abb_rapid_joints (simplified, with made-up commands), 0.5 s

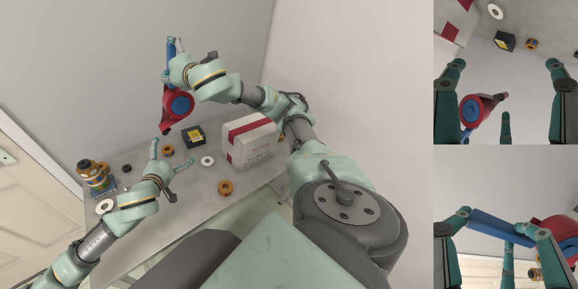R joints 71 55 -48 133 54 -108 -72, 586 -308 1305, 98 -15 -14, -11 19 -97, 63, tips 0 -72 147, 15 17 148, -17 18 148. L joints 49 5 -72 113 28 -82 39, 498 -187 1035, 68 -61 -40, 12 63 -76, 142, tips 0 82 147, 71 -41 146, -71 -41 146. Torso joints 442. Base. Head -41 43. Camera 90 -55 1482, 54 -48 -69, -66 -75 0
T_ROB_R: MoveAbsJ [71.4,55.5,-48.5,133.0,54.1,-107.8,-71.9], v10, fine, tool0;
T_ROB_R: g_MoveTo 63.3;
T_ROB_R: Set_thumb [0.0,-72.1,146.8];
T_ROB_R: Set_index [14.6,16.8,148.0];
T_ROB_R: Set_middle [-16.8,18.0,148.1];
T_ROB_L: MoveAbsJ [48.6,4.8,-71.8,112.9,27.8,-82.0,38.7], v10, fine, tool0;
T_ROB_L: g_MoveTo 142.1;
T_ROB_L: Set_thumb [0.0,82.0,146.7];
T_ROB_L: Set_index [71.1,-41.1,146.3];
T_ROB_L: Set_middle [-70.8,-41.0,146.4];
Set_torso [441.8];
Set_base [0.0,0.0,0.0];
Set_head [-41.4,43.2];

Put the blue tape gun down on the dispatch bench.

T_ROB_R: MoveAbsJ [71.3,55.9,-48.2,133.3,54.1,-107.5,-71.9], v300, fine, tool0;
T_ROB_R: g_MoveTo 48.3;
T_ROB_R: Set_thumb [-1.0,-57.6,149.6];
T_ROB_R: Set_index [-16.0,0.6,128.1];
T_ROB_R: Set_middle [16.2,0.9,127.1];
T_ROB_L: MoveAbsJ [48.5,4.6,-71.9,112.9,27.7,-82.4,38.8], v300, fine, tool0;
T_ROB_L: Set_thumb [0.0,81.9,146.7];
T_ROB_L: Set_index [71.1,-40.5,146.0];
T_ROB_L: Set_middle [-70.8,-41.1,146.3];
Set_base [43.5,109.4,-0.2];
